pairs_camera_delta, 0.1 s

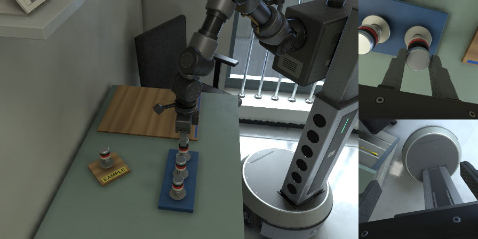R 406 -461 1424, -2 77 64, 85 -32 42, 110. L 16 64 1050, -2 77 64, 12 -63 77, 32. Base. Camera 1616, 2 -77 -64

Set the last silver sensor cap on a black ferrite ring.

R: position x=+0 y=+0 z=+0 | L: position x=+0 y=+7 z=+6 rotation rx=-0.1 ry=-0.1 rz=+0.1 grip=-6 | base forward=+0 left=+0 turn_left=+0.0
